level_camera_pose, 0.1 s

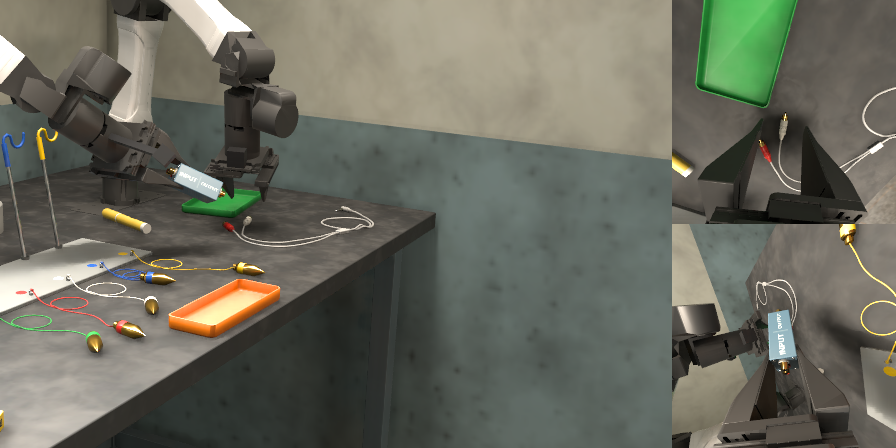R -212 290 1354, 55 54 64, -27 84 -47, 30. L -129 362 1576, 1 98 20, 99 1 -13, 52. Camera 413, 1 25 97, 100 -6 0
R447572589555554564473584453030 L468590644501598520599501487052

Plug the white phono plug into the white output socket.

R447572589555554564473584453020 L468593642503598517599499490034
